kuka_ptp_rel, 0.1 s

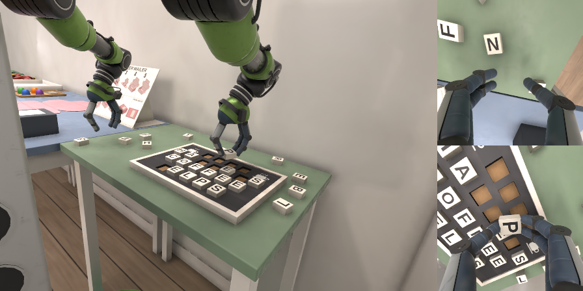R joints -21 2 77 26 -106 35, 387 -48 71, 8 9 -99, 96 -27 5, 32, tips 0 -24 145, 12 25 146, -12 25 146. L joints 43 -18 95 -17 -110 -29, 202 370 63, 4 1 -100, -96 -26 -4, 44, tips 0 31 145, 12 -30 147, -12 -30 147. Torso joints 830. Base. Camera -89 -453 296, 69 65 -32, 71 -70 9

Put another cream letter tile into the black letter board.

R: PTP_REL {A1 -1.64, A2 -0.16, A3 -0.40, A4 -1.75, A5 0.17, A6 -2.82}
R: GRIP(16.5)
R: SET_thumb({thumb_x 0.0, thumb_y 1.3, thumb_z -0.2})
R: SET_index({index_x 0.0, index_y -1.1, index_z -1.0})
L: PTP_REL {A1 3.32, A2 -0.51, A3 -0.27, A4 -1.53, A5 1.89, A6 -2.59}
L: GRIP(44.5)
